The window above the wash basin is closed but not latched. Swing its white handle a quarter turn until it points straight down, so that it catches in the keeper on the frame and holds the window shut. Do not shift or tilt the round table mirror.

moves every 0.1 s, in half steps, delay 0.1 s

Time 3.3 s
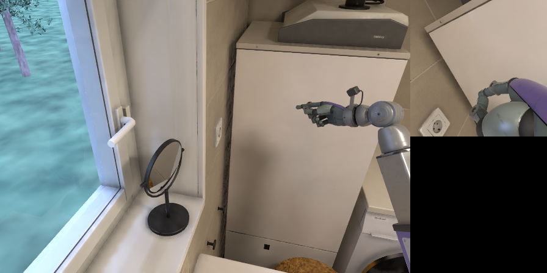C530 R578598453413547514517503599000t533578594i529610616m505529574r492526568l481529564e624595402

R502456499e500458500
R502460499e498462501
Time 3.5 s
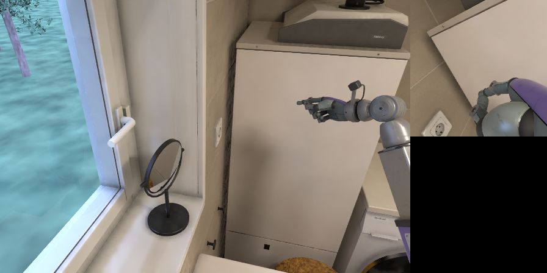C530 R578594453413547514517503598000t533578594i529610616m505529574r492526568l481529564e624591402

R503460501e500460500
R501456502e500456500
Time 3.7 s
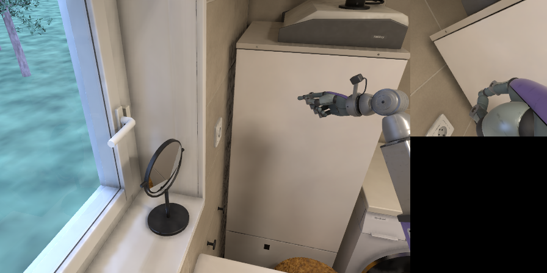C530 R578590453413547514517503598000t533578594i529610616m505529574r492526568l481529564e624587402

R502454499e498456501
R502452499e500454500
